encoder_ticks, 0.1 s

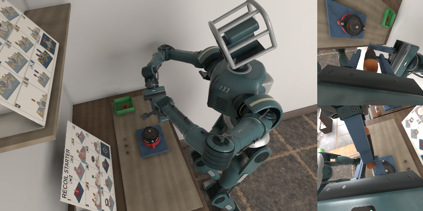R joints 81 54 -73 118 -70 60 151, 398 -65 245, 1 71 -70, 100 -2 0, 27. L joints 111 33 -101 112 117 -44 72, 399 -42 268, 3 -66 -75, -1 -75 66, 52. Torso joints 403. Base. Camera 523 754 1030, -12 -74 -67, -97 24 -10
2968,2661,1221,3395,1257,2735,3765,27,3312,2421,894,3322,3380,1550,2863,52,403,0,0,2048

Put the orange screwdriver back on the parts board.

2969,2661,1222,3395,1257,2735,3765,0,3313,2421,894,3321,3380,1550,2864,54,403,0,0,2048
